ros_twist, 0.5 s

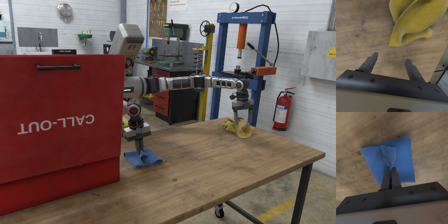R 470 -90 43, 2 17 -99, -12 -98 -17, 3. L 512 547 105, 16 6 -98, 32 94 11, 76. Base. Camera 1470 -650 573, -78 55 -28, 56 83 5

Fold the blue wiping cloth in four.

right_twist: {linear: {x: -0.001, y: -0.009, z: -0.034}, angular: {x: 0.01, y: -0.01, z: 0.00}}
right_gripper: {position: 0.000}
left_twist: {linear: {x: 0.000, y: 0.000, z: 0.000}, angular: {x: 0.00, y: 0.00, z: 0.00}}
left_gripper: {position: 0.076}
cmd_vel: {linear: {x: 0.000, y: 0.000}, angular: {z: 0.000}}
